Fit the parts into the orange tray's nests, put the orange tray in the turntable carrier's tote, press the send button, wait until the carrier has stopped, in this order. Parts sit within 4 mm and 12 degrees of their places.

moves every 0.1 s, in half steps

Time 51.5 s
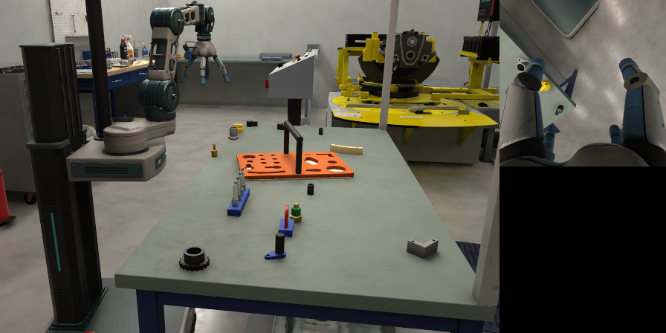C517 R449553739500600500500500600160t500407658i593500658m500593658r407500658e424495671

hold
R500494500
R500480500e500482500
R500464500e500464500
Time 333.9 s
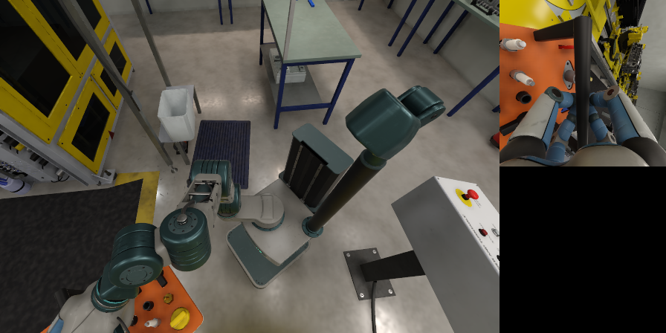C558 R416629228442562447420445522001t500489654i511500652m500510656r490500655e473621314

B543500495
B540500496
B537500496
B534500496
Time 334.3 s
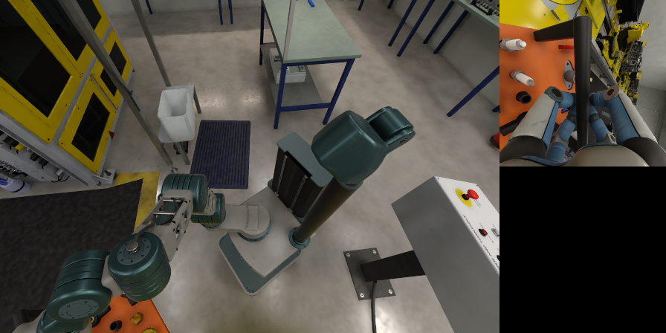C558 R400629219442562448420445523001t500489654i511500652m500510656r490500655e458621304

B531500497
B527500498
B524500498
B521500498
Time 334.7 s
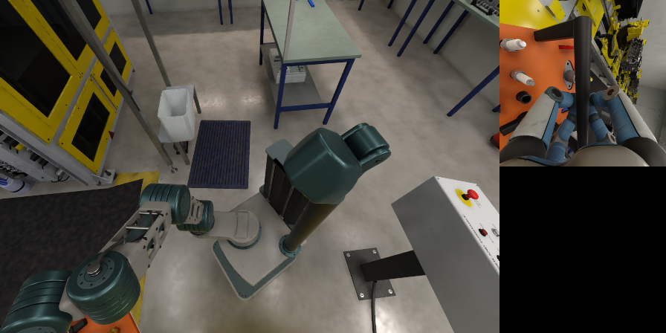C558 R390629213441562448420444524001t500489654i511500652m500510656r490500655e448621298

B518500498
B514500498
B511500498
B507500499
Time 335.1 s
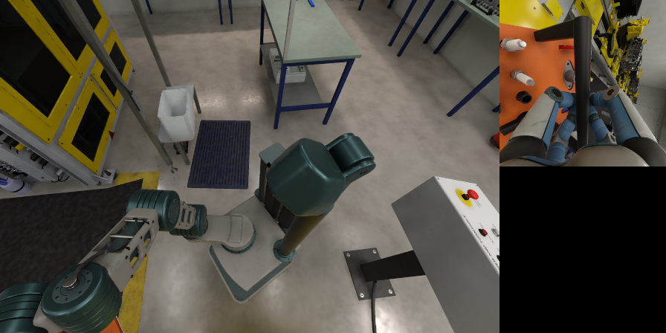C558 R384629210441562449420445524001t500489654i511500652m500510656r490500655e442621294

B504500499
hold
hold
hold
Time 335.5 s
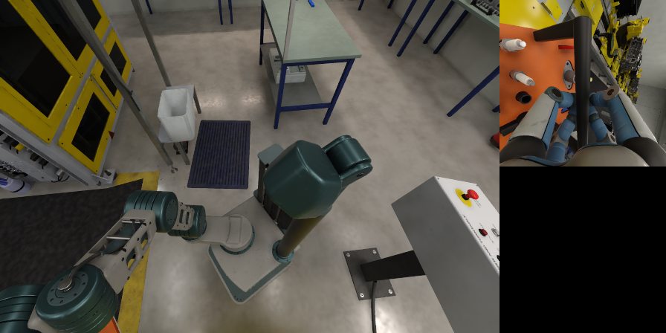C558 R383629209441562449420444524001t500490654i511500652m500510656r490500655e442621293

R504490505 B501500499
B506500497
B514500494
B521500490
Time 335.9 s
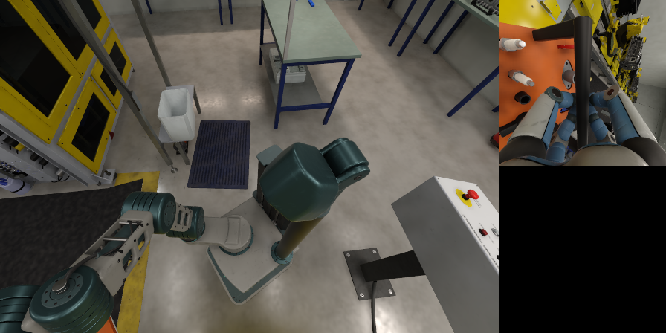C558 R381628209441562449421444525001t500490654i511500652m500510656r490500655e439621292

B528500486
B535499482
B542499479
B548499477
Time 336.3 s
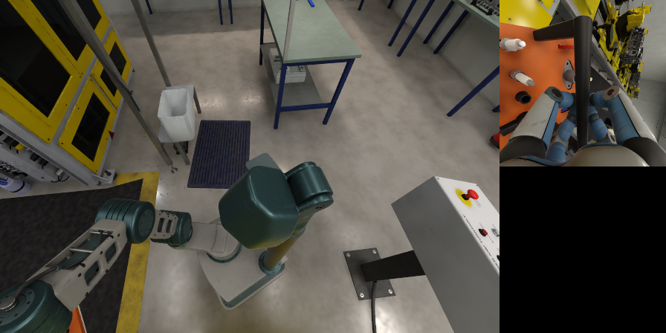C558 R362628207438562452422444529001t500490654i511500652m500510656r490500655e425621287

B553499475
R502494503 B558499472
B562498470
B566498467
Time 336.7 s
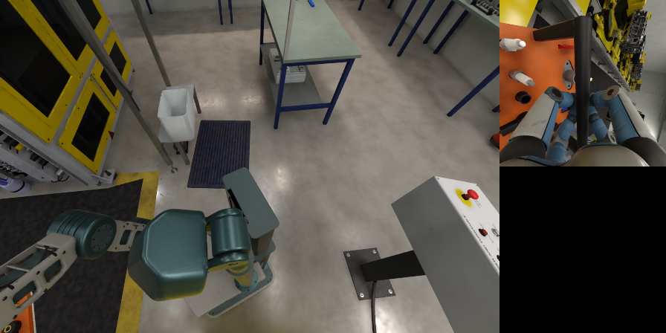C558 R332629205434562458425444536001t500490654i511500652m500510656r490500655e402621279

B568498467
B570498467
B571498466
B571498465
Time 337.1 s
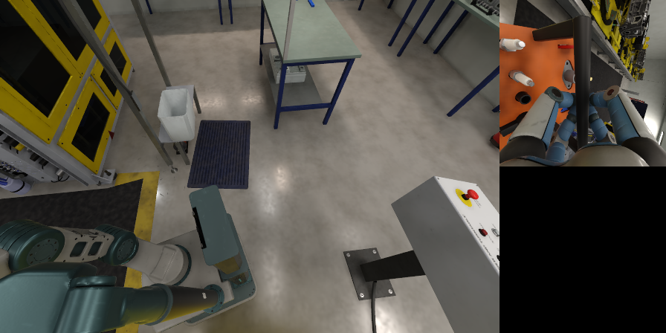C558 R300629206430562464428444542001t500490654i511500652m500510656r490500655e373621273

B570498465
B569498466
B567498468
B564498469
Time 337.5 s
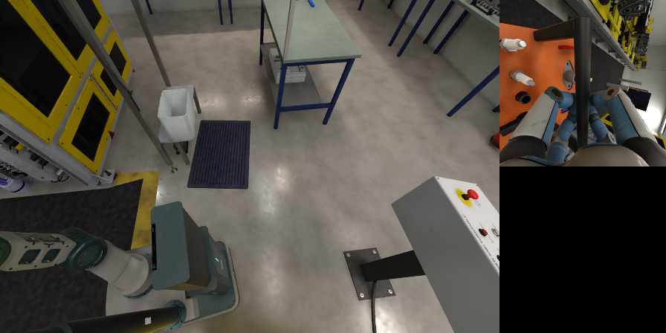C558 R264629211427562471433444550001t500490654i511500652m500510656r490500655e344621270

B559498471
B555498474
B550498477
B544499480
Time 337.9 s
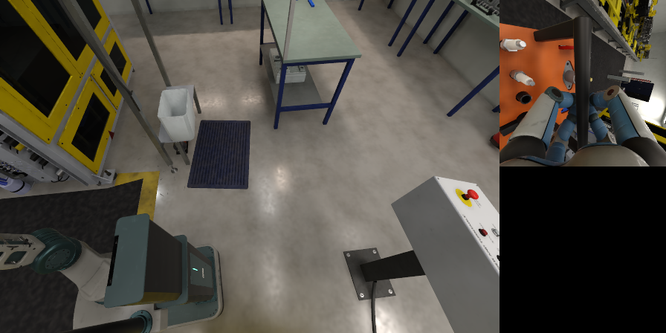C558 R231629219425562479439444556001t500490654i511500652m500510656r490500655e320621270

B538499483
B531499485
R508492501 B524499488
B517499494
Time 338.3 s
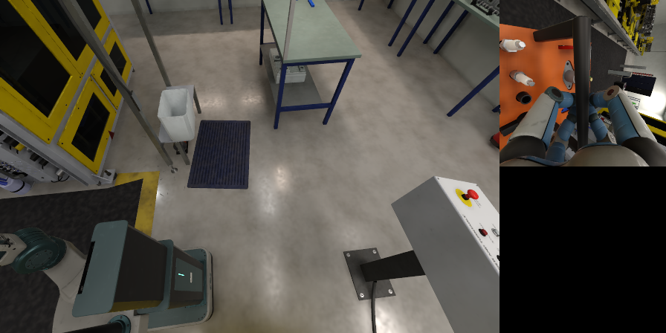C558 R215629224424562482441445559001t500489654i511500652m500510656r490500655e307621270

B509500497
R508492501
hold
hold
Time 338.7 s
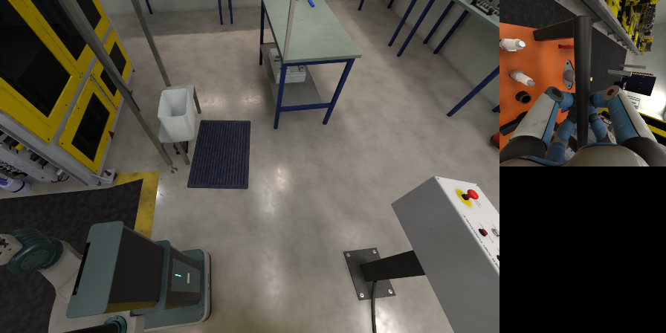C558 R213628224424562482441444559001t500490654i511500652m500510656r490500655e304621270

hold
hold
hold
R496490501 B500500500
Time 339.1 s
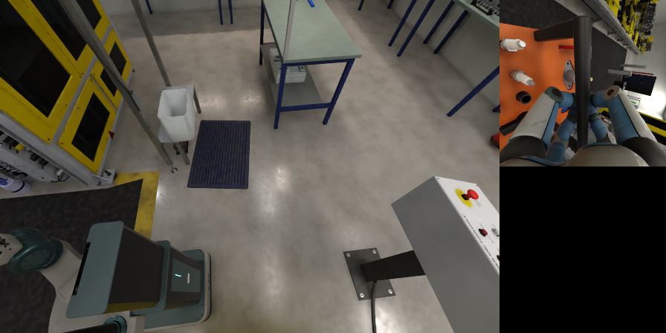C558 R213629224424562483441444559001t500490654i511500652m500510656r490500655e304621270

R482492499
R459492496
R442494494
R427492494
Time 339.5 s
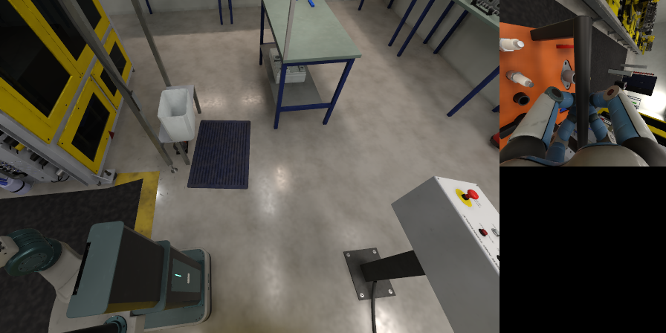C558 R205629223424563483441445559001t500490654i511500652m500510656r490500655e299622265

R418490493
R414488491498500504500
R414488491
R418488493
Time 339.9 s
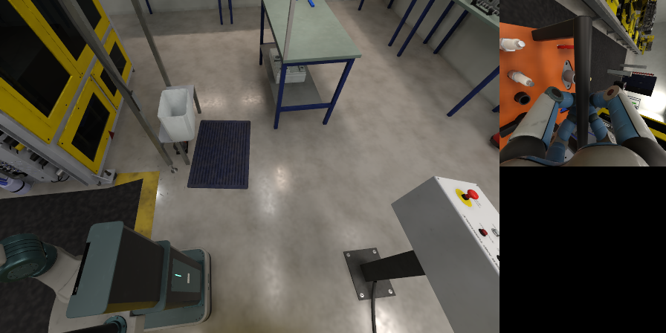C558 R188629221424562483441445559001t500490654i511500652m500510656r490500655e285627256

R423486492
R435488492
R449486494
R468486497
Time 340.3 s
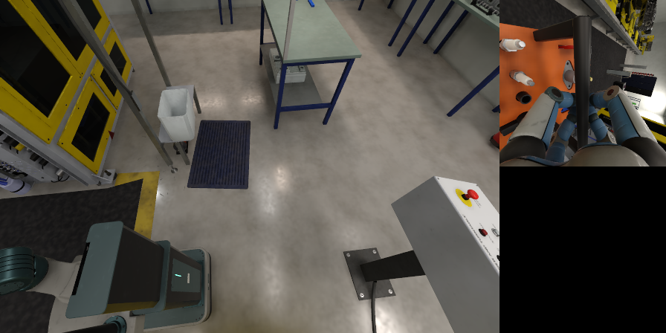C558 R170629219424562483441445559001t500490654i511500652m500510656r490500655e271633246

R483484501
R494486502500500503500
hold
hold
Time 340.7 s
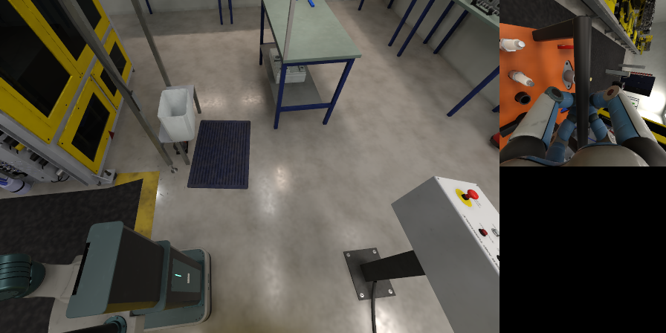C558 R166628219423562483442444559001t500490654i511500652m500510656r490500655e268634244

R510490503
hold
hold
hold
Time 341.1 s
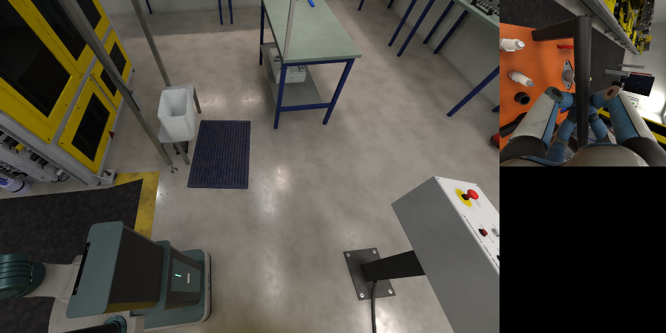C558 R167628219423561483442444559001t500490654i511500652m500510656r490500655e268634244

R511490504 B501500500
R514490505 B502500500
R515492503 B503500500
R518492504 B505500500
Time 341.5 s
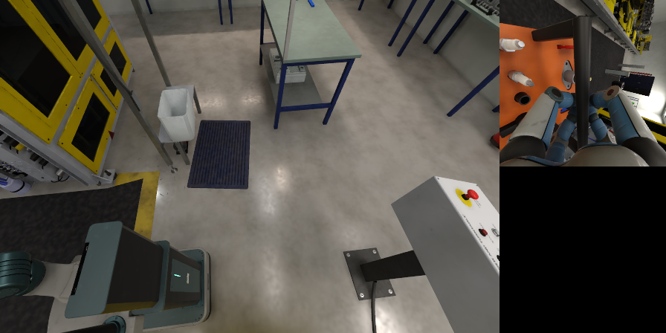C558 R167628219423561483442444559001t500490654i511500652m500510656r490500655e268634245

R521490504 B506500500
R521490504 B506500500
R524492504 B507500501
R526492505 B509500501
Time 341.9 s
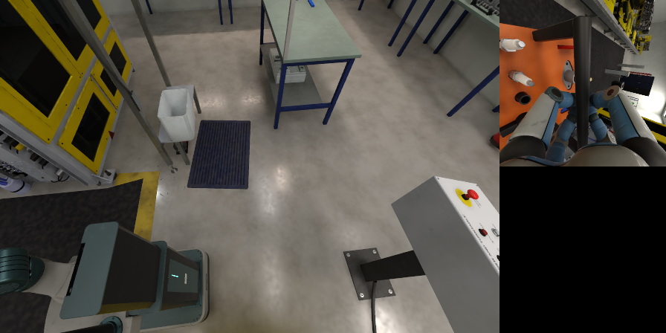C558 R167628219423561483442444559001t500490654i511500652m500510656r490500655e268632246

R528492506 B510500500
R529492505 B510500500
R532492505 B511500500
R533490507 B512500500
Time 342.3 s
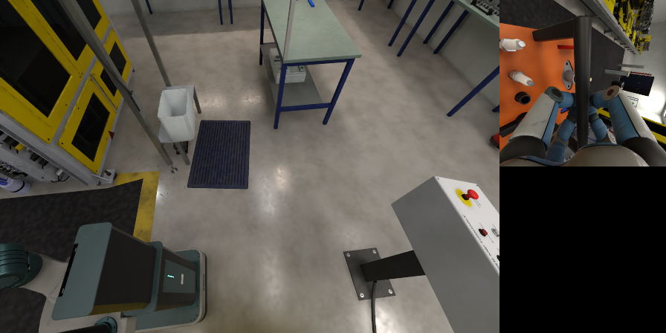C558 R167628219423561483442444559001t500490654i511500652m500509656r490500655e268631249

R533492507 B513500500
R536492507 B514500500
R538492506 B515500500
R538492506e526496520 B515500500
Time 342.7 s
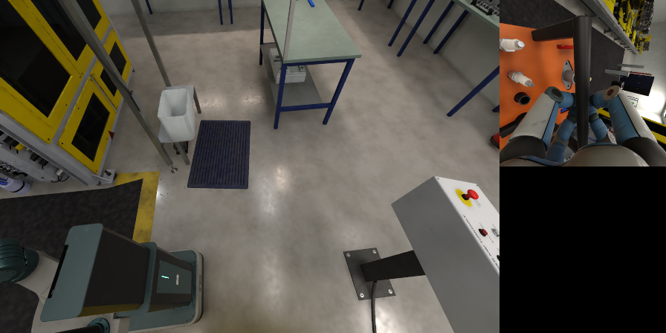C558 R167628219423561483442444559001t500490654i511500652m500510656r490500655e268628252

R539492508e526496520 B515500500
R542490508e528494519 B516500501
R529500505e530494520 B518500501
R513516500 B518500501
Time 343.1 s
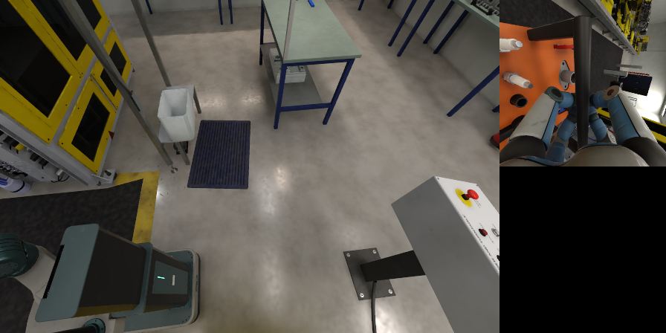C558 R169627219422561482442444559001t500490654i511500652m500510656r490500655e265628255

R521510504 B517500500
R536494510 B516500500
R540494512 B516500500
R535498509 B516500500
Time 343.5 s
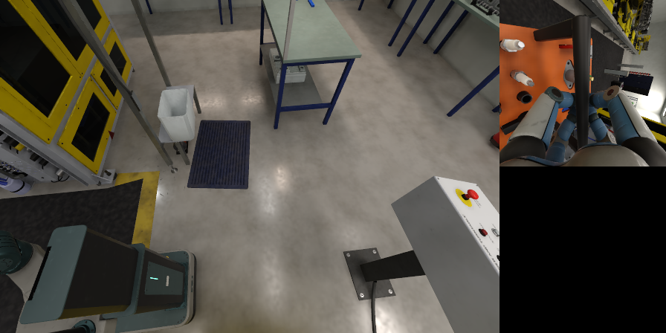C558 R168628219422561482442443559001t500490654i511500652m500509656r490500655e263626258

R536500505i479500486m500471478 B517500500
R539496505 B517500500
R536496507 B516500500
R535498509 B516500499
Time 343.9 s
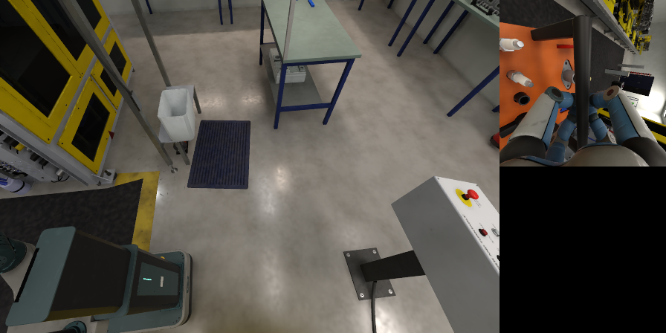C558 R168628219423561482442444559001t500490654i511500652m500509656r490500655e262624261

R536496507 B516500499
R533496507e532492521 B516500500
R532498505e529492521 B515500500
R531498507e528492519 B514500500
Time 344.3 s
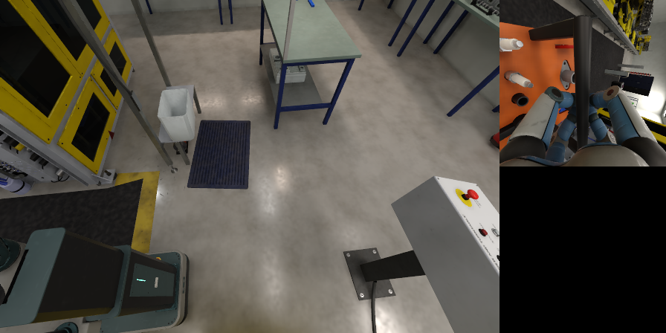C558 R168628219423561482442444559001t500490654i511500652m500509656r490500655e260623264

R529498505e526494520 B514500500
R528498506e523496517 B513500500
R525498506e520496512 B512500500
R525496506e517496512 B511500500
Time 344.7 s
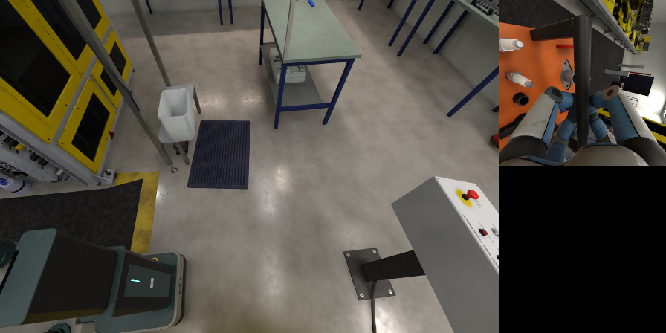C558 R168628219423561482442444559001t500490654i511500652m500509656r490500655e257622266

R524496504e517496512 B511500500
R518500504e514498512 B510500500
R516500505e513498510 B509500500
R516498505e513498510 B508500500
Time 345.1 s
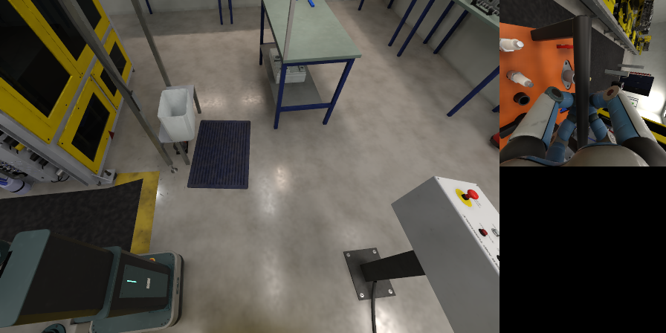C558 R168628219423561482442444559001t500490654i511500652m500509656r490500655e255621267

R515498503e513500510 B507500500
R512498503e510500510 B506500500
R510498503e509502508 B505500500
R505498504e508502507 B503500500
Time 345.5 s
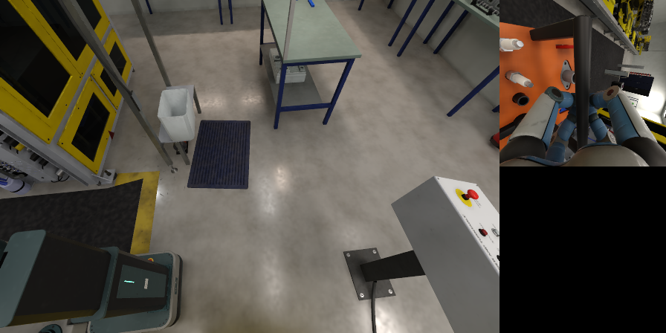C558 R168628219423561482442444559001t500490654i511500652m500509656r490500655e254621268

R505500504e505502506 B502500500
Re504500505
hold
hold
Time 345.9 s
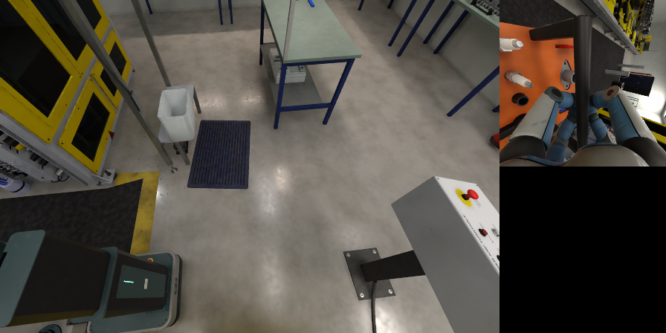C558 R169628219423561483442444559001t500490654i511500652m500509656r490500655e253621268

hold
R500498503 B503500500
B513500500
B527500500
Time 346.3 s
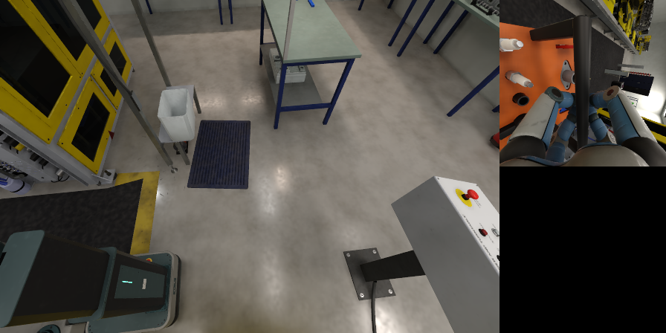C558 R168627219423561483442443559001t500490654i511500652m500509656r490500655e251621268

B540500500
B550500500
B558500500
B558500500
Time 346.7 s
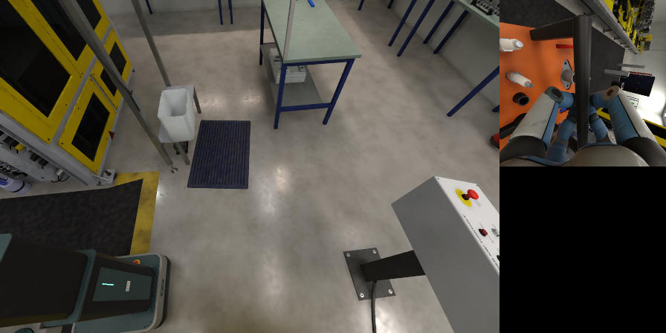C558 R146628217423561483442444559000t500490654i510500652m500509656r490500655e230621265

B555500500
B547500500
B536500500
B523500500
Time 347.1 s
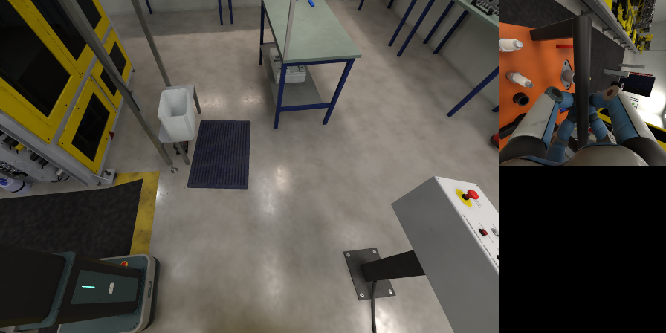C558 R123628214423561483442444559000t500490654i510500652m500509656r490500655e209621263

R503496500
hold
hold
hold
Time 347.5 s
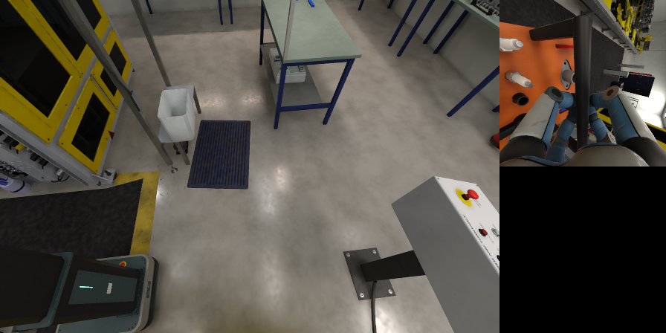C558 R123628214423561483442444559000t500490654i510500652m500509656r490500655e207621262

hold
hold
hold
hold
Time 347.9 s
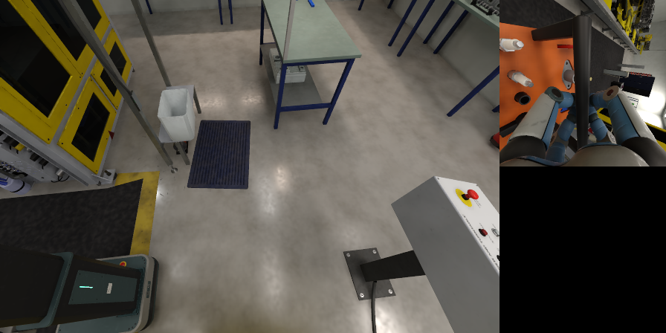C558 R123628213423561483442444559000t500490654i510500652m500509655r490500655e207621262

hold
hold
R487496500
R472498496
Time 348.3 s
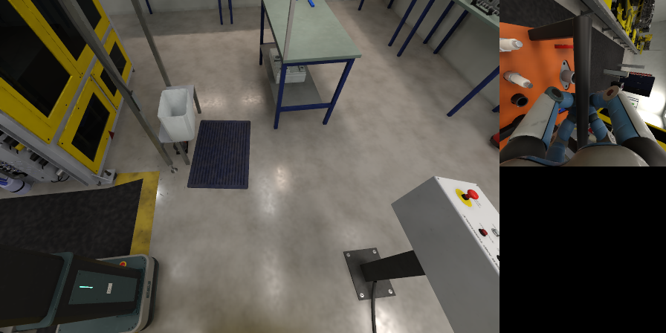C558 R121627213423561483442444559000t500490654i510500652m500509656r490500655e207621262

R449498494
R434498493
R420496491500500503500
R416496489498500504500
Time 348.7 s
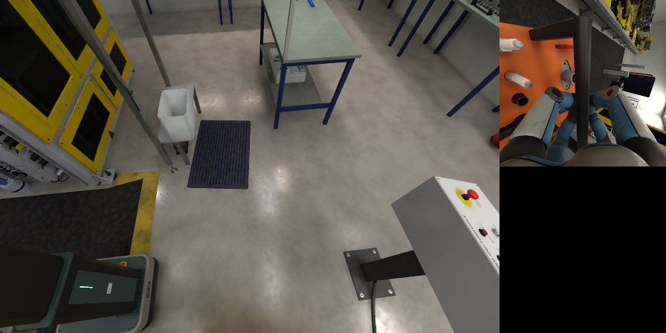C558 R107628212423561483442443559000t500490654i510500652m500509656r490500655e200623256

R424494490
R439492494
R456492496
R473492498
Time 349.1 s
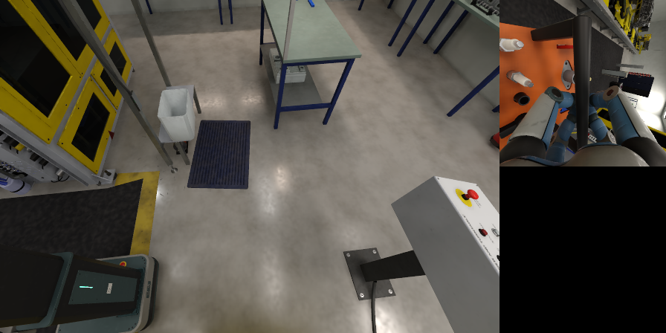C558 R095628210422561483443443559000t500490654i510500652m500509655r490500655e190626250

R487492500
hold
hold
hold
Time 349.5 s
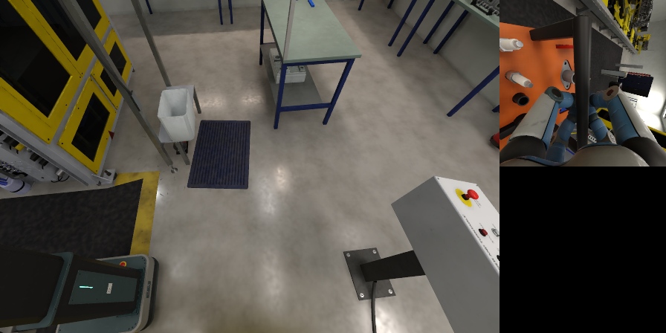C558 R094628210422560482443443559000t500490654i510500652m500509655r490500655e189627249

hold
R504494502
R507494502 B502500500
R511496501 B504500500
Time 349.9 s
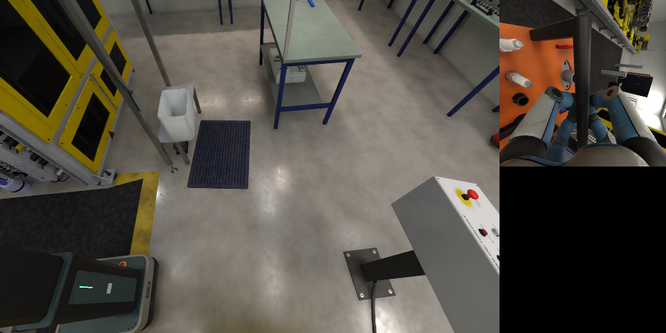C558 R094627210422560482443443559000t500490654i510500652m500509655r490500655e189626249

R512498503 B506500500
R516496505 B509500500
R521494507 B511500501
R523496507 B513500501
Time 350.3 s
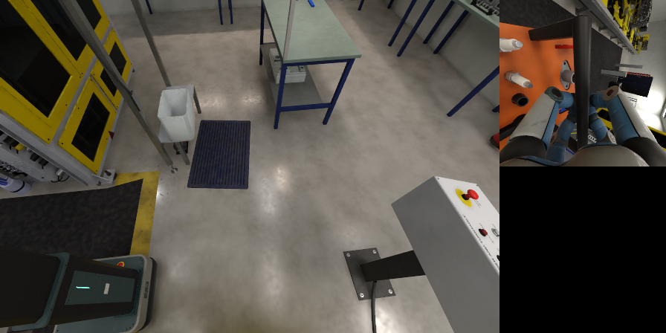C558 R094628210422560482443443559000t500490654i510500652m500509656r490500655e189625251

R528496504 B514500500
R529496505 B514500500
R531498507500500500500 B514500500
R535496509 B515500500
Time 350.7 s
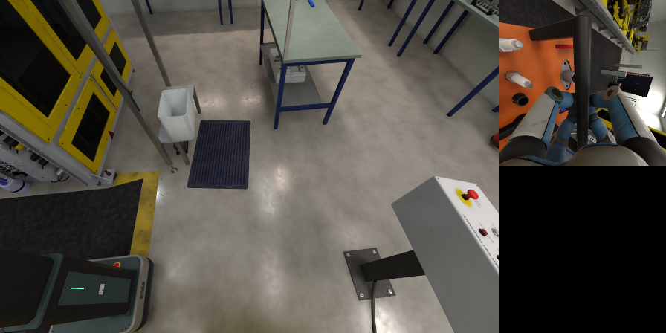C558 R094627210422560482443443559000t500490654i510500652m500509655r490500655e187624253

R533496507 B515500500
R535498506 B516500502
R546494507 B517500502
R552490508 B515500501
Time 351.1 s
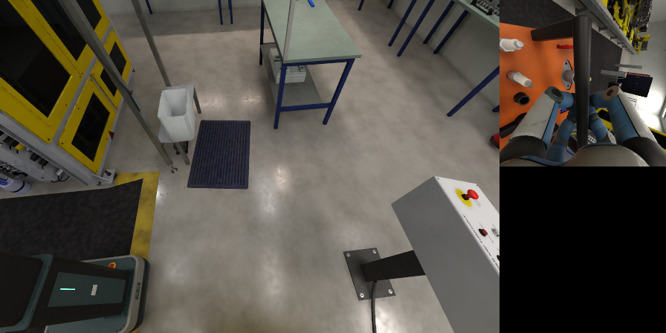C558 R093628209422560482443443559000t500490654i510500652m500509655r490500655e186622257

R539494511 B513500500
R527500509 B512500499
R523498510 B511500499
R522498506 B509500500
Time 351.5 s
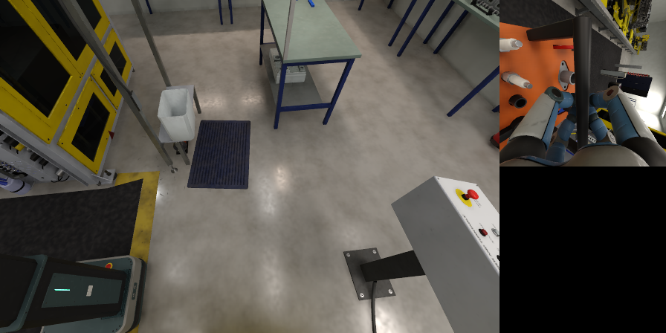C558 R094627210422560482443443559000t500490654i510500652m500509656r490500655e184621259

R516498505 B507500500
R514500505 B506500500
R509500505 B504500500
hold
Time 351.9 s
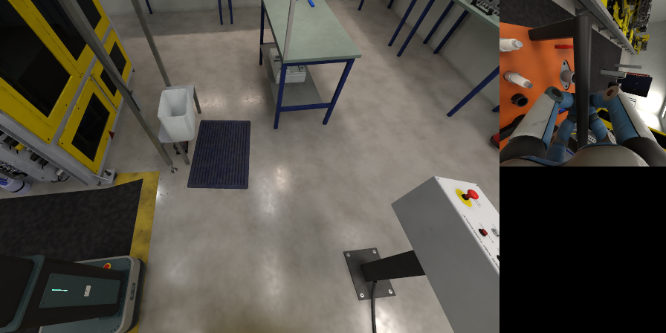C558 R094628209422560482443443559000t500490654i510500652m500509655r490500655e183620260

hold
hold
hold
hold
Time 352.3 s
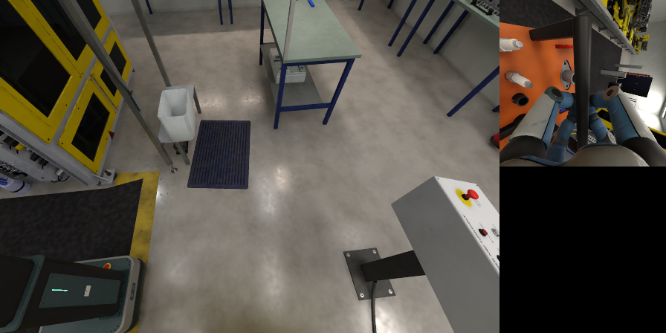C558 R094627209422560482443443559000t500490654i510500652m500509655r490500655e182620260

R502498503
hold
hold
hold
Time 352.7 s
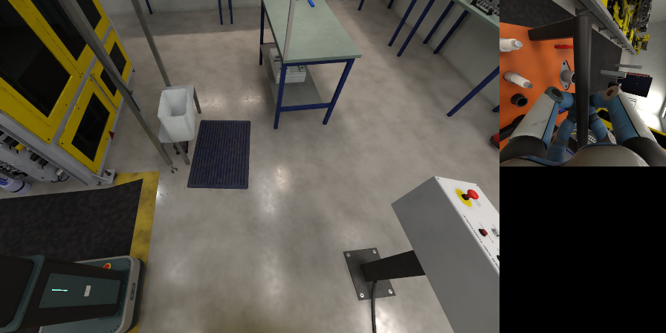C558 R094627209422560482443443559000t500490654i510500652m500509655r490500655e182620260

R502496503 B500500501
B501500505
B503500511
R501500502 B505500519
